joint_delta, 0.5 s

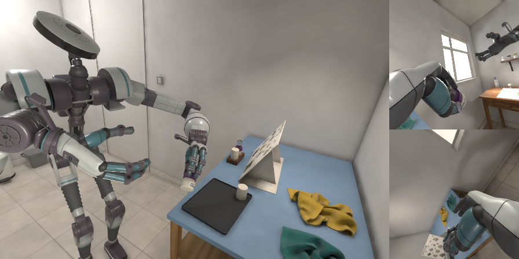R joints 74 54 -35 122 -103 52 -57, 698 -84 394, 12 99 -5, 79 -12 -60, 85, tips 21 5 153, 30 111 155, 6 111 155. L joints 66 64 -54 117 74 -3 18, 709 126 216, 36 -73 -58, -66 24 -71, 39, tips 22 -27 153, 30 -85 154, 6 -88 154. Torso joints 467. Camera 1123 -333 640, -61 70 -37, 74 67 5

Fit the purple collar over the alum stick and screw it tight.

R253461525495668186080501t500500501i500500500m500500500 L591497324467196846755485t502468491i499520494m501512496 T502
